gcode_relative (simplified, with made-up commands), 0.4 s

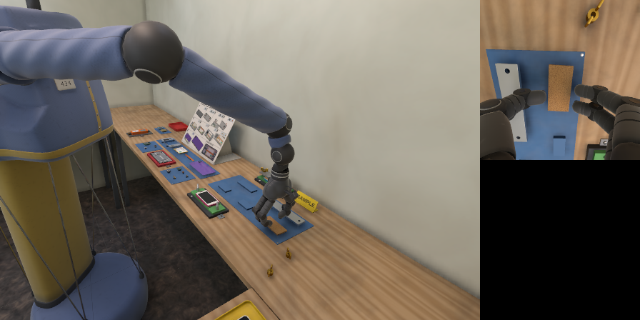R 920 -71 839, -1 0 -100, -73 -68 0, 44, tips 0 -34 159, 15 33 160, -15 32 160. Base. Camera 906 -871 1422, -14 90 -41, 98 17 5

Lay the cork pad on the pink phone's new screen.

G91 G1 X0.5 Y-0.2 Z-19.6 A0.0 B0.0 C0.0 S43.9
